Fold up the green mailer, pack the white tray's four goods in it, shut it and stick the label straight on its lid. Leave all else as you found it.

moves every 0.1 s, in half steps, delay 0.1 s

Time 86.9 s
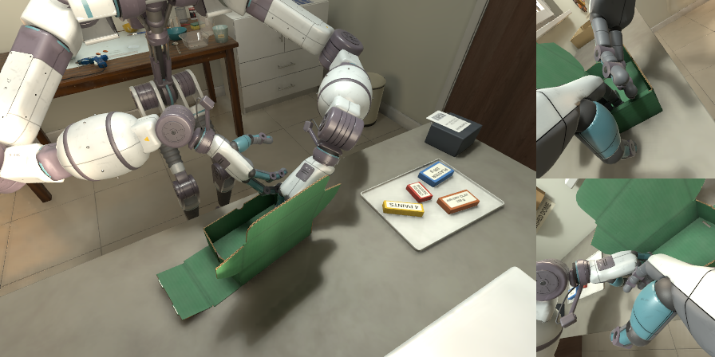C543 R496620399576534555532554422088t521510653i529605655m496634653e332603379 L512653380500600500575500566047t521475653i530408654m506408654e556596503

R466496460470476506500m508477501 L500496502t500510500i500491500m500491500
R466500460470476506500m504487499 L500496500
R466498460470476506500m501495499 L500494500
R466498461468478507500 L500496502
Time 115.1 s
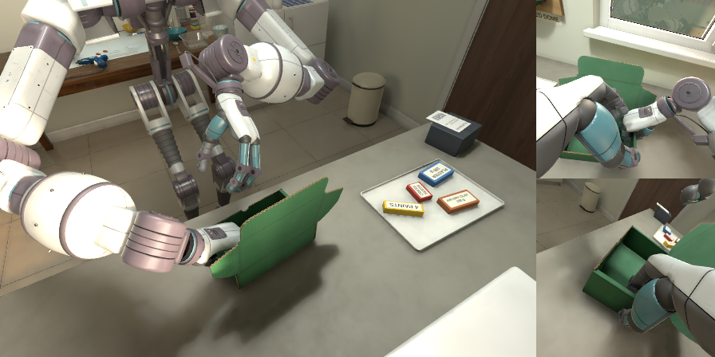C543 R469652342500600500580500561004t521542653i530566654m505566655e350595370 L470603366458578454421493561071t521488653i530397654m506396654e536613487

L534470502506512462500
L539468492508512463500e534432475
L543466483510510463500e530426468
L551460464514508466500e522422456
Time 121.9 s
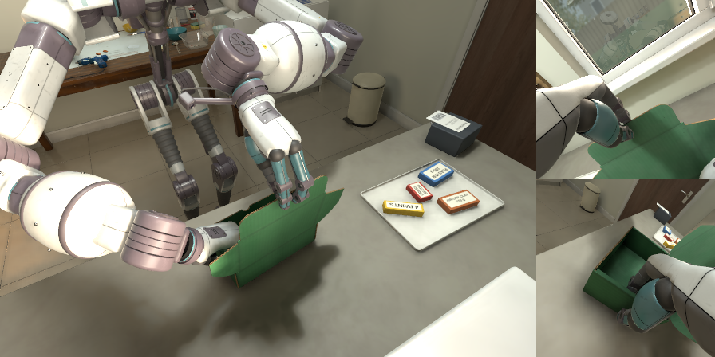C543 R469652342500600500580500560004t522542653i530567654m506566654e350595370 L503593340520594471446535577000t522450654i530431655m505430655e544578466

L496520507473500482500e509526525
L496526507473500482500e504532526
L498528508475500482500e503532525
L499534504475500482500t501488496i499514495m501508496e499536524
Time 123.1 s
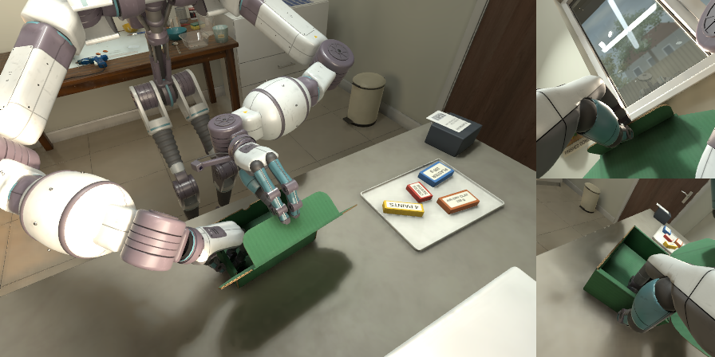C543 R469651342500600500580500560004t521542653i530567654m506566654e350595370 L503606339548553430470585543000t522450654i529432656m506431654e543596477

L505548495475498482500
L503536497486500489500
hold
L500506500500500500500
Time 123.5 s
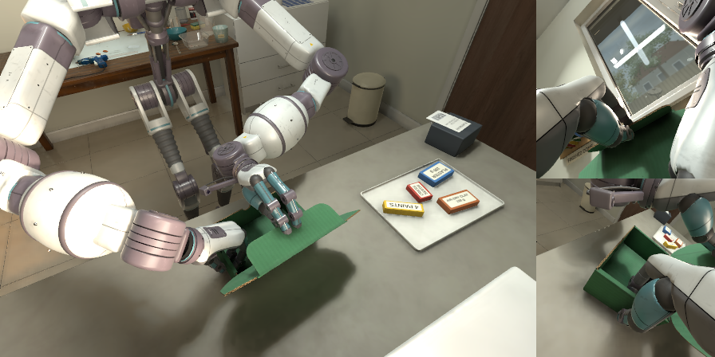C543 R469651342500600500580500560004t522542653i530567654m506566654e350595370 L504612338553537424478593530000t522450654i530432656m506431654e539602478

hold
Rt500517495i499490496m500492496 Lt501489496i499509496m500504498
Rt500506499i500497499m500497499 L500504500t500496499i500503499m500501499
R500500500t500499500i500501500m500501500 L500502500t500501500i500499500m500499500
R498498498 L500500500
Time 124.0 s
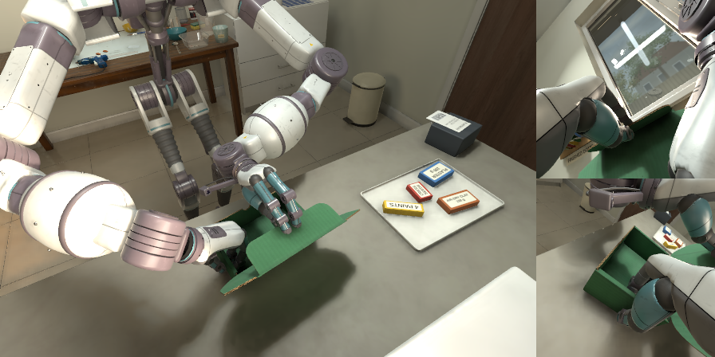C543 R469651342500600500580500561005t521541654i530567654m506566655e350595370 L504612338553537424478593530000t522451654i530431656m506430654e539602478

R498498498i500501500m500501500 L499496504502500500500t500501500
R500498500t500500499i500501500m500501500 L490484516511500507500t500501500i500500499m500499500
R500498500t500497500i500503500m500503500 L481468531522500513500t500503500i500498500m500497500e519482508
Rt500493500i500509500m500509500 L472456541527500518500t500507500i500494499m500493500e521476509
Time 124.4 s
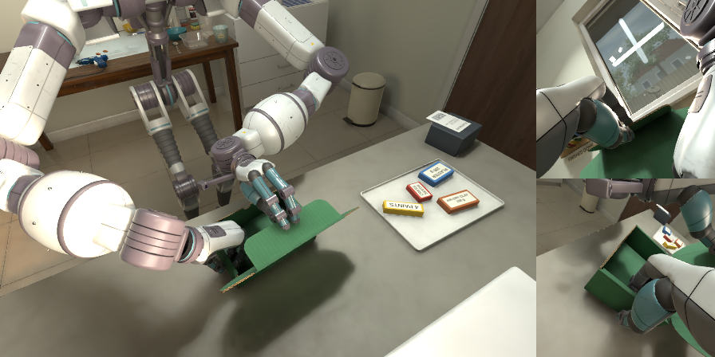C543 R469651342500600500580500561008t521540653i530569654m506568655e350594370 L502610341552542425476591535004t522452654i530429656m506428655e540601479

R498492500t500491500i500515500m500513500 L471454549527500518500t500509499i500491498m500489499e519476506
R496460501500504500500t500490500i500516500m500514500 L467452554527500518500t500511499i499489498m500486499e518478504
R494426501500508500500i500510500m500510500 L468450560525500518500t499511499i499488498m500489500e516478502
R490406500500512500500t500497500m500506500 L474456568527500518500t499511500i500491500m500490501e515480505
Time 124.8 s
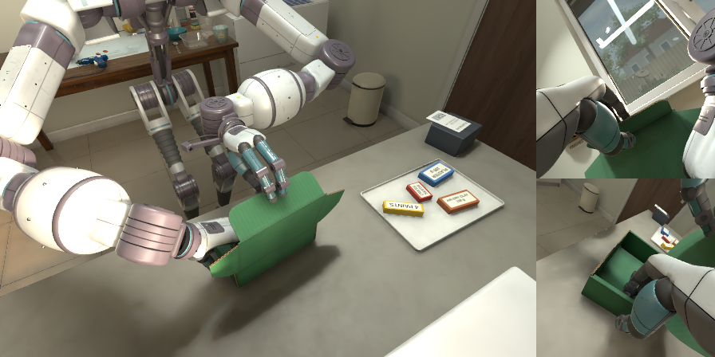C543 R469645342500600500581500559033t521530653i530585654m506582655e349593369 L496601351544562435465579551026t522462653i530418654m506415654e544597480

R484410500504514501500 L486470573529498519500t500510500i500493501m500493501e517482514
R477430491510522502500t500501500 L504490575529498519500i500497501m500496500e522488528
R472452479516530504500 L518506574529500519500m500499500e530490542
R466476476521534505500 L528520576531500519500m500502500e531494552
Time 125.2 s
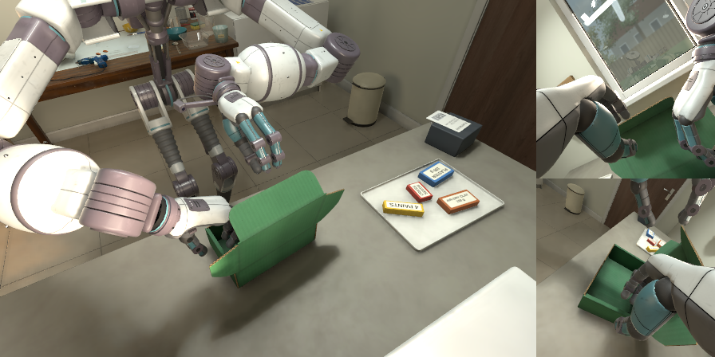C543 R465628341499600504588499548037t521529653i530587654m506586655e343586367 L493597367535578448455563564044t522473653i530410654m506407654e548593484

R467482474522536503500 L527518570527500516500e528492549
R465486474520536502500 L517512545518498512500m500502500e518494531
R463490473520536502500 L506506518
R463488473521534505500
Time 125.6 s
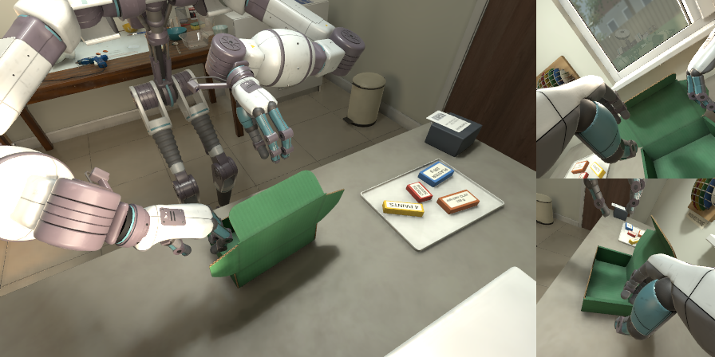C543 R458624337499598519597496524037t521529653i530587654m506586655e336584368 L497601380526588461450547572044t522474653i529410654m506409654e554592493

R465490472521534505500e466484507
R469488475520534502500
R469488475520536502500
R474488478521536499500
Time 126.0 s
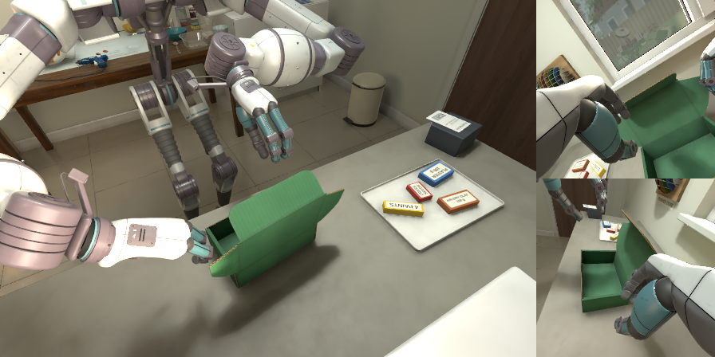C543 R451622332503594533600497499037t521529653i530587654m506586655e329581370 L497601379526588461449547572044t522474653i529410654m506410654e554591493

R479492477519534496500
R489494477518534494500
R495494478518536492500
R502498480517534489500
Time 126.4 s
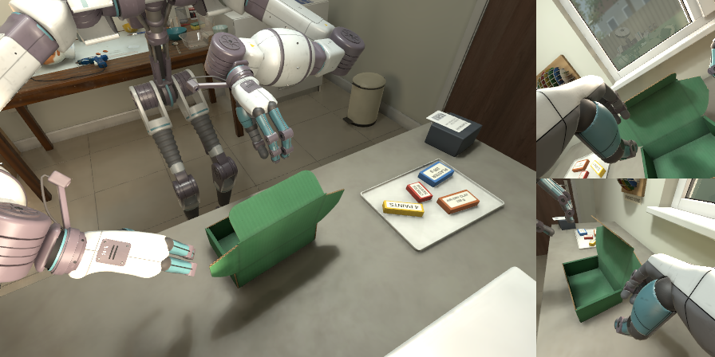C543 R448620327515588544596496474037t521529653i530587654m506586655e322581372 L497601379526588461449547572044t522474653i529410654m506410654e554592493

R506498481515534487500
R508498481516534485500e472502514
R508498481516536485500
R510500484516534485500
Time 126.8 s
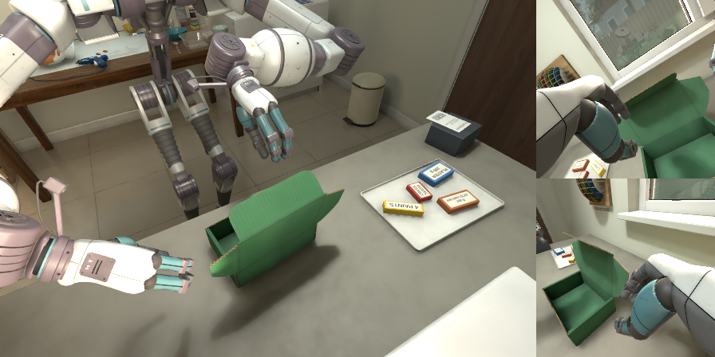C543 R450619323534580548587493451037t521529653i530587654m506586655e317582375 L497601379526588461449547572044t522474653i529410654m506410654e554592493

R512498484516534485500
R512500484516534485500
R512498482516536485500
R512500484516536485500
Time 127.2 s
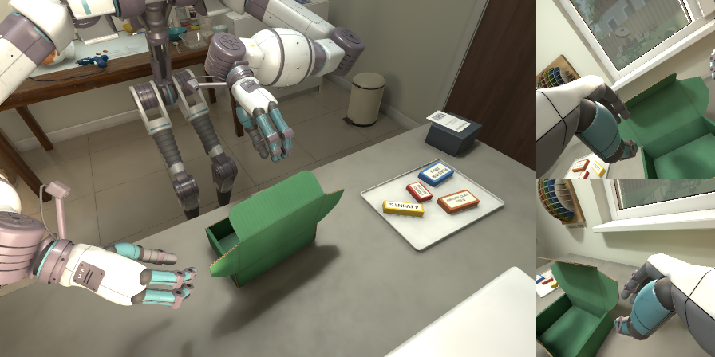C543 R453618320554570547571492430037t521529653i530587654m506586655e312583378 L497601379526588461449547572044t522474653i529410654m506410654e554592493

R511498486516534485500
R509500486516534485500
R512498484516536485500
R512500484515536487500
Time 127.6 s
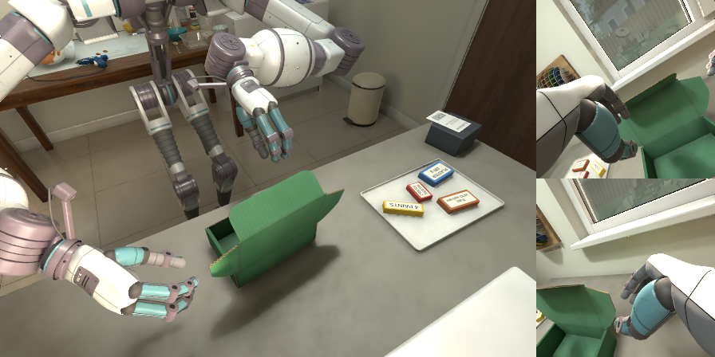C543 R456617316571559539551495414037t521529653i530587654m506586655e309583380 L497601379526588461449547572044t522474653i529410654m506410654e554592493

R513500489515532487500e490482498
R508500492508520490500e495486497
Re498494500
R500500498500502500500
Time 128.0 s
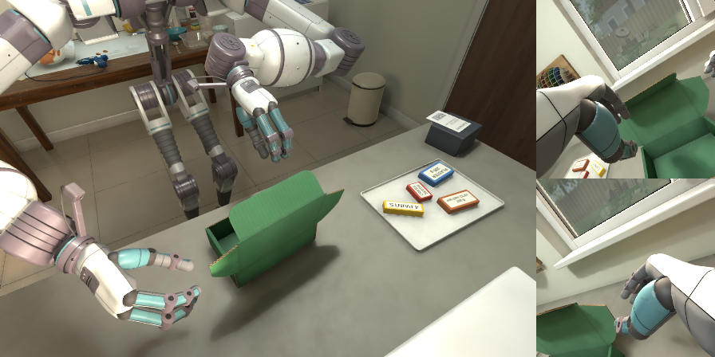C543 R459617314582550529534499406037t521529653i530587654m506586655e307580380 L497601379527588461449547572044t522474653i529410654m506410654e554592493

hold
hold
L541516519506504501500t500502500i500498500m500498500
L579530538509506504500t500506500i500494500m500494500e545484598
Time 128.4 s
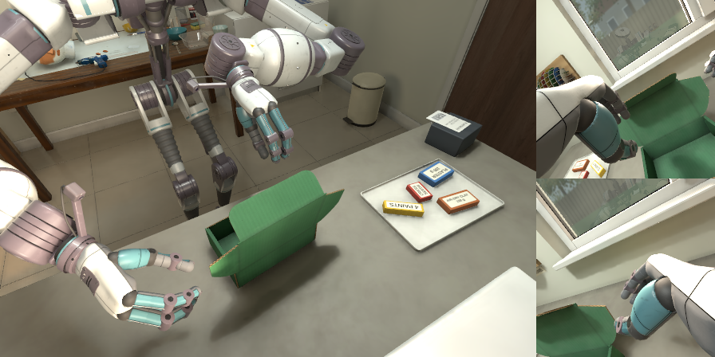C543 R459616313582550529534499406037t521529653i530587654m506586655e307580380 L497601379526588461449547573044t522474653i529410654m506410654e554592493

R502498502 L604538550511508507500t500509500i500491500m500491500e552474623
L604536548511508507500t500511500i500490500m500490500e545468619
L604534538511508507500e537464611
L605534526511508507500e529462599
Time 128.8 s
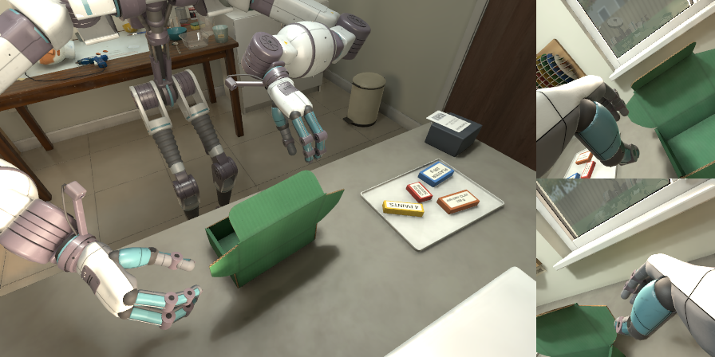C543 R459616314581550529534499406037t521529653i530587654m506586655e307580380 L517608389521592468452539579064t521484653i529400654m506400655e563587514

L608534512513508507500e523464581
L612532503511508507500e517466561
L614530495511506507500e513468544
L612532493511506505500e509472531
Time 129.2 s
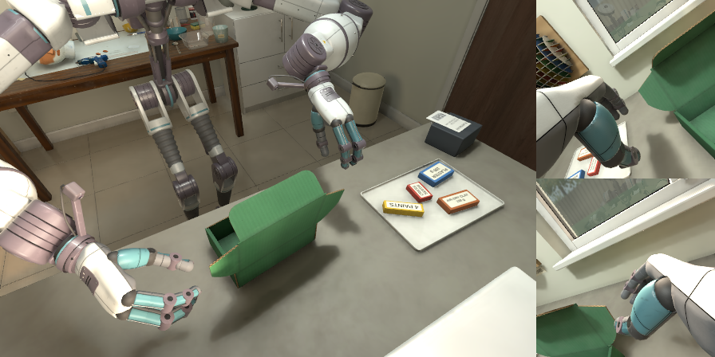C543 R459616314582550529534499406037t521529653i530587654m506586655e306580380 L539615392515595474455530584068t521486653i530398654m506398654e568580531

L611526488509506504500
L611530490509508506500
L613530491511508507500
L613530491511506505500
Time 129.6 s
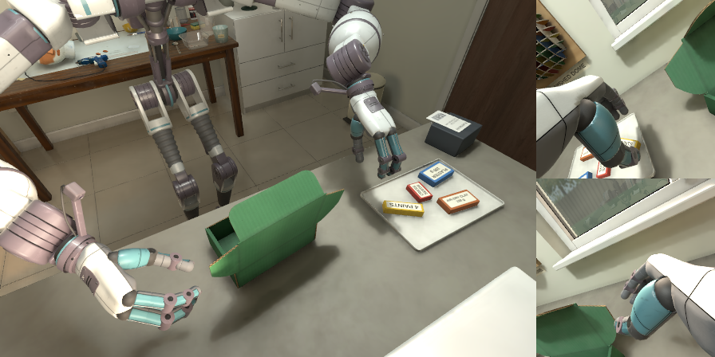C543 R459616314582550529534499406037t521529653i530587654m506586655e307580380 L562621390510598481458521588069t521487653i529398654m506398654e569575536

L611530488509506504500e505482487
L609530490509506504500
L611528490509506504500
L611530490511506505500
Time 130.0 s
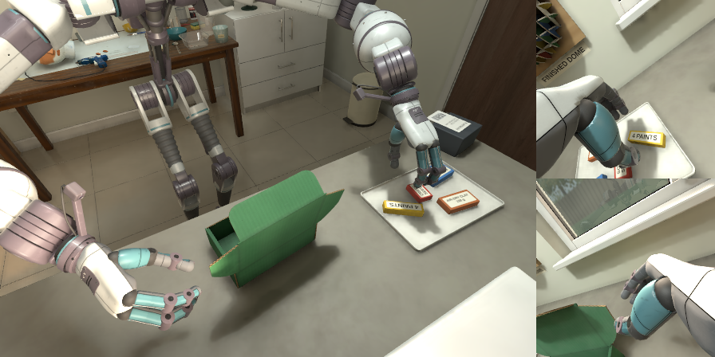C543 R459616314581550529534499406037t521529653i530587654m506586655e307580380 L585627389506599489462513592069t521487653i529398654m506398654e570571534

L611530488511506505500
L611530490511506505500
L611530490509506504500
L603526490510506502500
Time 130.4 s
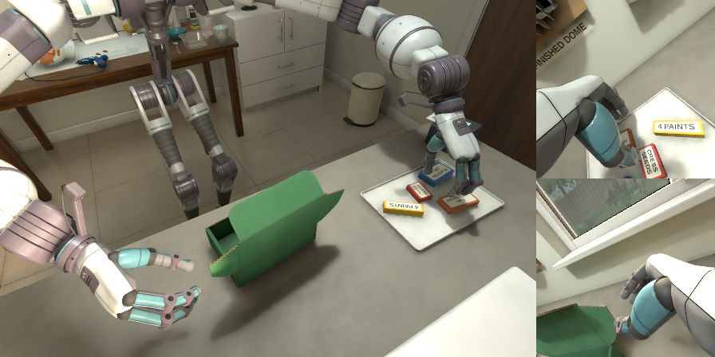C543 R459616314581550529534499406037t521529653i530587654m506586655e307580380 L608634387501600496466504594069t521487653i529398654m506398654e570571524

L565518494506504501500
Le498494481
L502500502
hold
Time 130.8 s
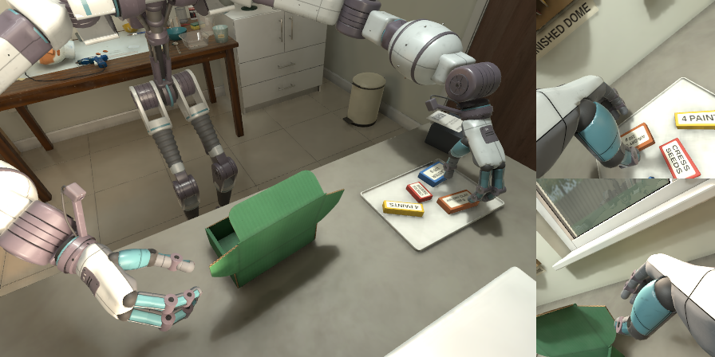C543 R459616313581550529534500406037t521529653i530587654m506586655e307580380 L619637386499600500468500595069t521487653i529398654m506398654e568571515

L498502502500502498500t500497500i500502500m500502500
L493502503500516498500i500501500m500501500
L488500508500532500500t500491500i500505500m500502500
L485500513500540500500t500499500i500501500
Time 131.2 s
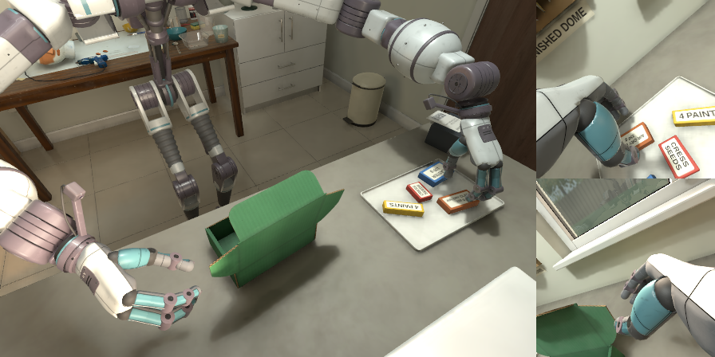C543 R459616313582550529534500406037t521529653i530587654m506586655e307580380 L618637387500600500475500597065t522484653i529399654m506399655e568571515

L482500514500540500500t500497500i500502500m500502500
L483500513500540502500t500502500m500502500
L483500513502540502500
L485500513502540502500
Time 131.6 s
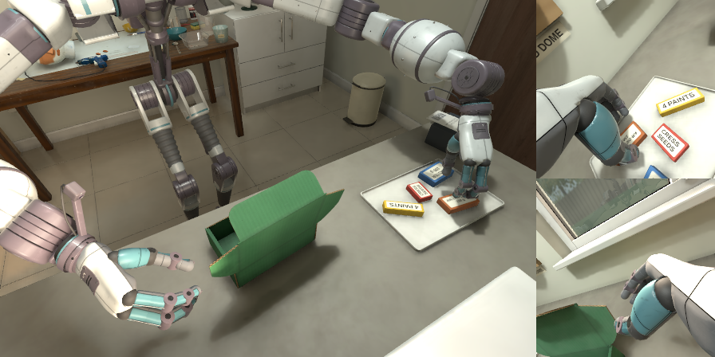C543 R459616314582550529534499406037t521529653i530587654m506586655e307580380 L614636390500600499504501600060t522482653i529401654m506401655e568573515

L483500513502540500500
L483500513500540500500
L483500511500540500500
L485500513502540500500e496494472
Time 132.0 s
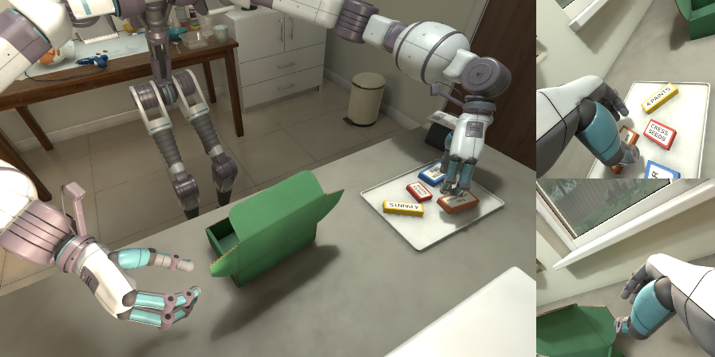C543 R459616314581550529534499406037t521529653i530587654m506586655e307580380 L611636392500600499532501595061t521482653i529401654m506401655e567575512

L483500513502540500500e496492470
L483498511502540500500e495494468
L483500513502540502500e491496465
L483500513502540502500
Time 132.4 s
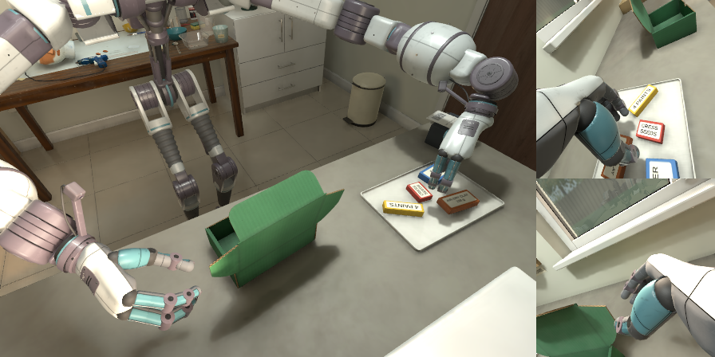C543 R459616314581550529534499406037t521529653i530587654m506586655e307580380 L607636395500600499558500581061t521482653i529401654m506401655e566574507

L483498511502540500500
L483500513502540500500
L483500513502540500500
L485500513502538500500
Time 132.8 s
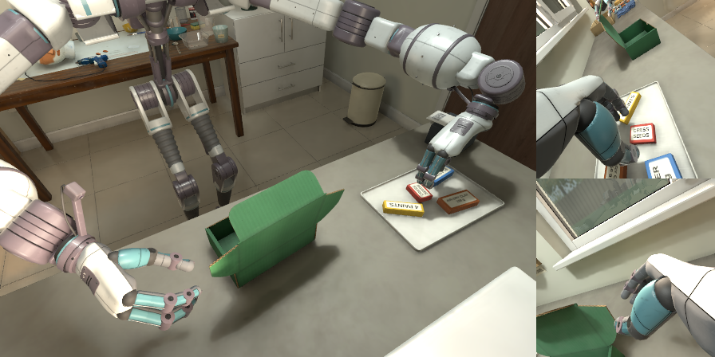C543 R459616314581550529534499406037t521529653i530587654m506586655e307580380 L604636397500600499579501561061t521482653i529402654m506401655e564573500

L483500513502540498500
L483500513502540498500
L485498511502538500500
L490498506502524500500
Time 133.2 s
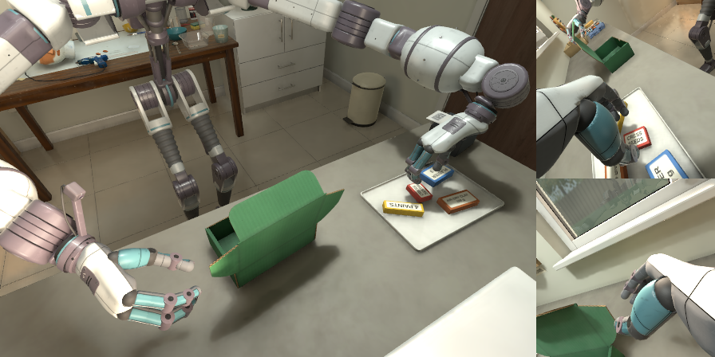C543 R459616314581550529534499406037t521529653i530587654m506586655e307580380 L600636400500600499593500537061t521482653i529402654m506401655e562572494

hold
hold
hold
L507500495500484500500t500501500i500499500m500499500
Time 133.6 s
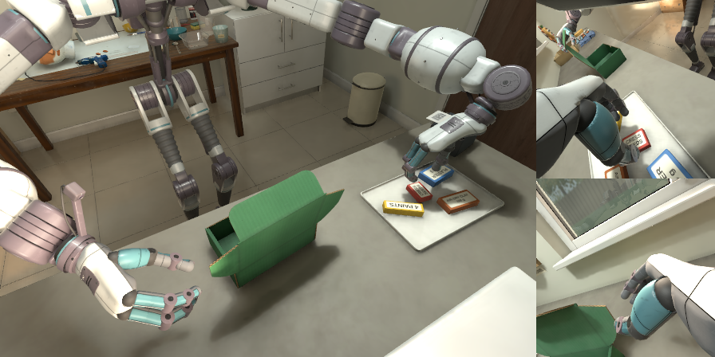C543 R459616314581550529534499406037t521529653i530587654m506586655e307580380 L600636401500600499595500530061t521482653i529402654m506401655e561571491

L514500491500470500500e508498520
L519502490500462500500e510500527
L519500490500462500500e510502529
L519504490500462500500e511508531
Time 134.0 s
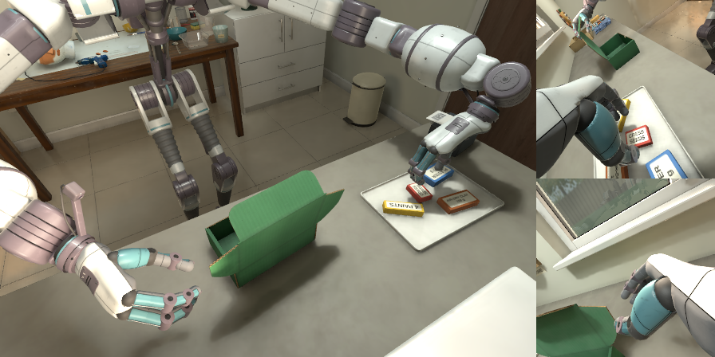C543 R459616313582550529534499406037t521529653i530587654m506586655e307580380 L602636399500600500587500548062t521483653i529401654m506400655e562571494

L519500488498462500500
L519500490498462500500
L519498490498464500500
L519498490498464500500
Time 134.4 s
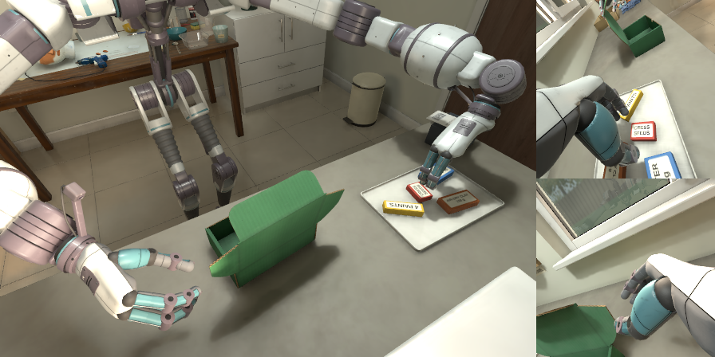C543 R459616314582550529534499406037t521529653i530587654m506586655e307580380 L606636397500600500571500570062t521483653i529401654m506400655e564573500

L519500490498462500500
L519502490500462500500
L519500488500462500500
L519500488498464498500
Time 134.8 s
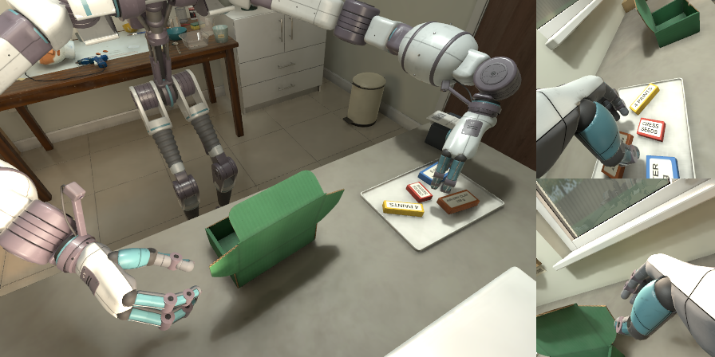C543 R459616314582550529534499406037t521529653i530587654m506586655e307580380 L610636394499600501550500586062t521483653i529401654m506400655e565574505

L519500490498464498500e508496528
L517502489498464500500e508494526
L519500490498462500500
L517502489498462500500
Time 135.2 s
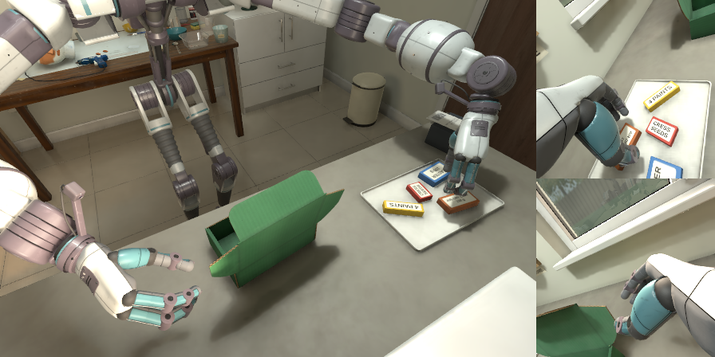C543 R459616314582550529534499406037t521529653i530587654m506586655e307580380 L614636392499600500526500597062t521483653i529401654m506400655e567573510

L519498488498464500500
L519500490500464500500
L517500489500464498500
L517500489500462498500
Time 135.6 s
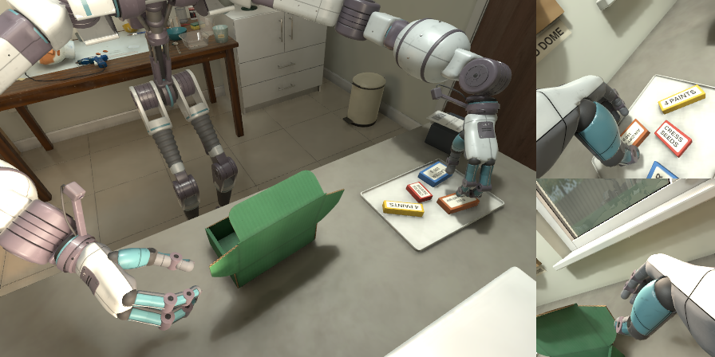C543 R459616314582550529534499406037t521529653i530587654m506586655e307580380 L618636390499600500500500600062t521483653i529401654m506400655e568573513

L517498487498462498500
L519498488498462500500e503486503
L517500489498466500500
L512500494500478498500
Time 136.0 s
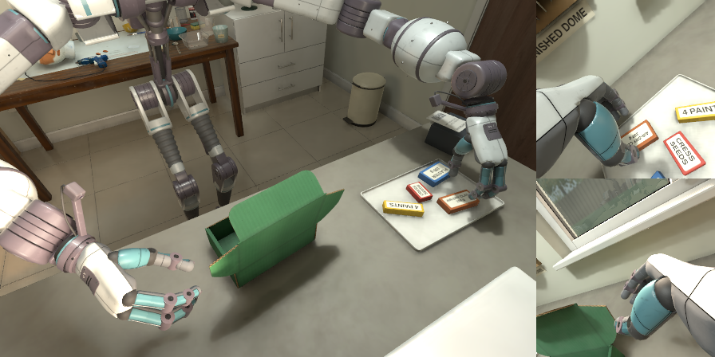C543 R459616314582550529534499406037t521529653i530587654m506586655e307580380 L621636387499600500473500596062t521483653i529401654m506400655e568571514

L504502499500492498500
hold
hold
hold
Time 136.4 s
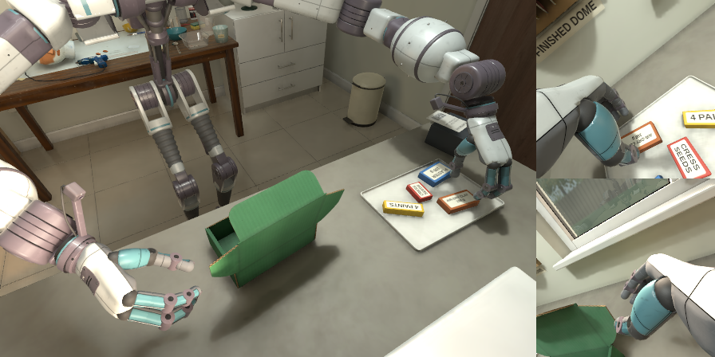C543 R459616314582550529534499406037t521529653i530587654m506586655e307580380 L622636387500600500467500594062t521483653i529401654m506400655e569570514

hold
L487528493500502500500
L476556486
L478574489
L489564493500502500500
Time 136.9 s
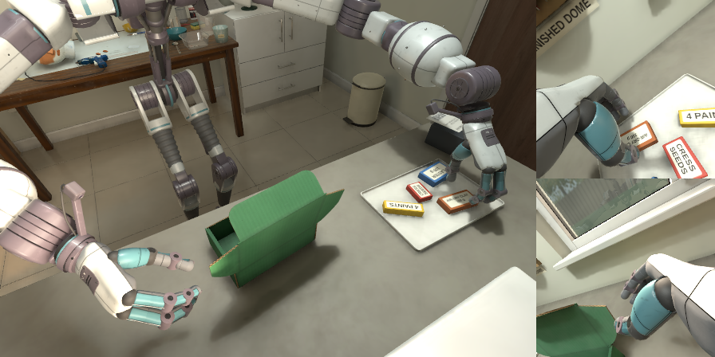C543 R459616314582550529534499406037t521529653i530587654m506586655e307580380 L620641386500600500468500595062t521483653i529401654m506400655e568572513

L496550499
L500534500
L500516500
hold
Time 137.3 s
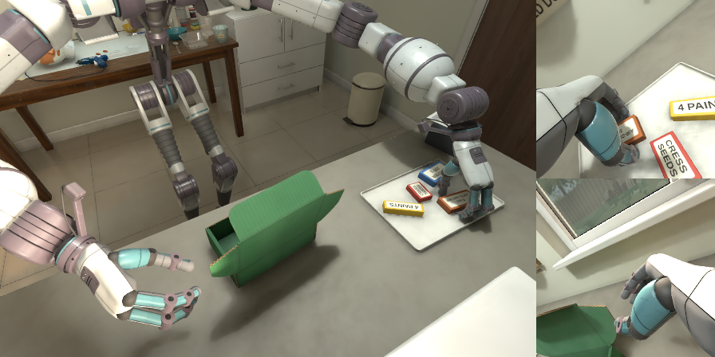C543 R459616314581550529534499406037t521529653i530587654m506586655e307580380 L619652385500600500468500595062t521483653i529401654m506400655e566578511

hold
L500502500
Lt500498500i500502500m500502500
Lt500495500i500505500m500505500
hold
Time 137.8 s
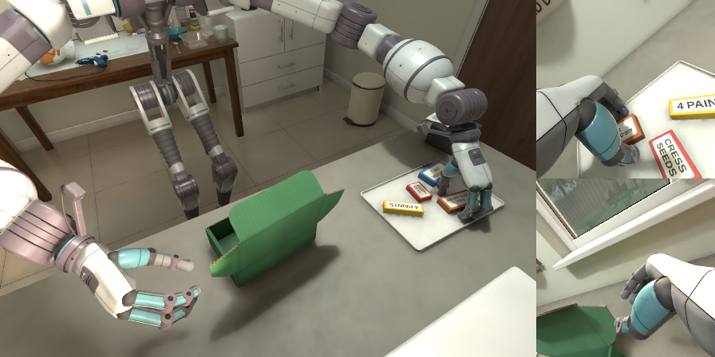C543 R459616314582550529534499406037t521529653i530587654m506586655e307580380 L619653385500600500468500595061t521483653i529401654m506401654e565578511

Lt500495500i500505500m500505500
Lt500496500i500505500m500505500
Lt500496500m500505500
Lt500496500i500505500m500505500
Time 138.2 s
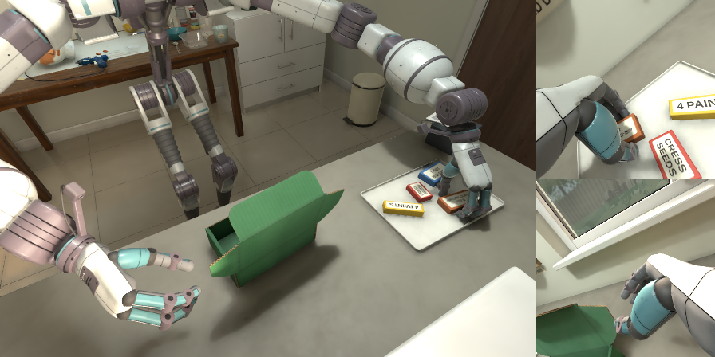C543 R459616314582550529534499406037t521529653i530587654m506586655e307580380 L619653385500600500468500595050t521478653i529407654m506408654e565578511

Lt500496500i500505500m500505500
Lt500501500m500501500
Lt500501500i500501500m500499500
Lt500493499i500503499m500502499
Lt501486498i500506499m500505499
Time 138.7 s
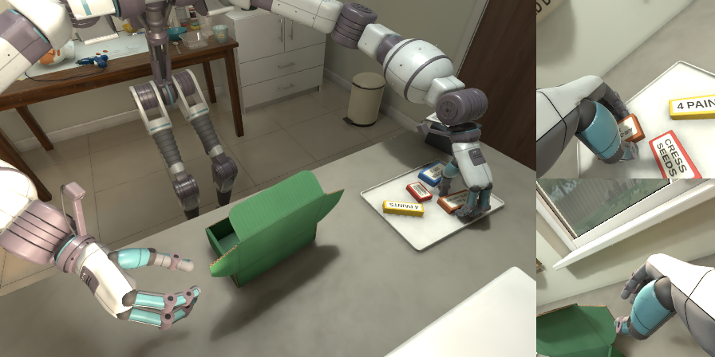C543 R459616314582550529534499406037t521529653i530587654m506586655e307580380 L619653385500600500468500595047t521478653i529411655m506411655e565578511

Lt501481497i500510498m500506498
Lt501483497
Lt501483497i500511498m500507498
hold
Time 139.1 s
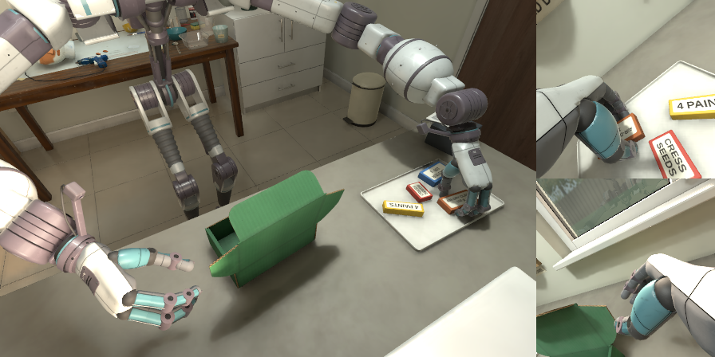C543 R459616314582550529534499406037t521529653i530587654m506586655e307580380 L619653385500600500468500595043t522475653i529412654m505412654e565578511

hold
L500488500e505488503
L500470500e509480506
L502436500e512468511
L498408502e514460518
L477400503500498500500e516458528
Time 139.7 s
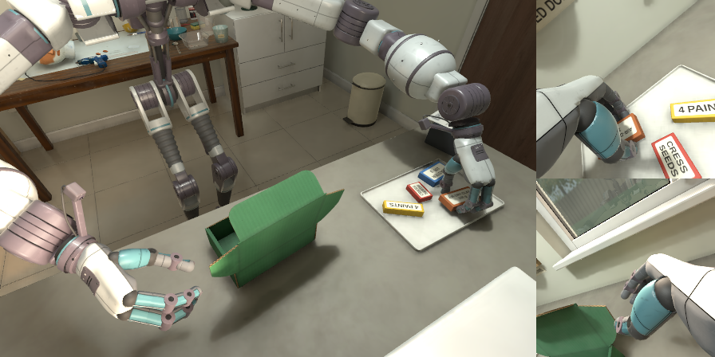C543 R459616313581550529534500406037t521529653i530587654m506586655e307580380 L619647385500600500468500595043t522475653i529412654m505412654e567575512

L448418505500496500500e517466535
L421446507500494500500e513478542
L400472508500494500500e509488541
L387492509502494502500e506496536
